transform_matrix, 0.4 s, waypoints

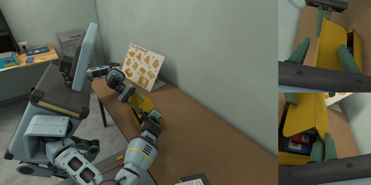R 556 -74 130, 21 91 -36, 61 17 77, 5. L 494 -20 160, 62 -67 -41, -63 -11 -77, 60. Base. Camera 386 -755 783, 12 80 -59, 98 -17 -3
right matrix: -0.763 0.613 0.205 0.556 0.380 0.168 0.910 -0.074 0.523 0.772 -0.361 0.130; gripper: 0.005
left matrix: -0.471 -0.632 0.616 0.494 -0.731 -0.112 -0.673 -0.020 0.494 -0.767 -0.409 0.160; gripper: 0.060
base: 0.000 0.000 0.000

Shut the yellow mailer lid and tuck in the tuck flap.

right matrix: -0.760 0.620 0.195 0.554 0.374 0.173 0.911 -0.073 0.531 0.765 -0.363 0.131; gripper: 0.000
left matrix: -0.338 -0.791 0.510 0.497 -0.712 -0.140 -0.688 -0.019 0.616 -0.596 -0.516 0.153
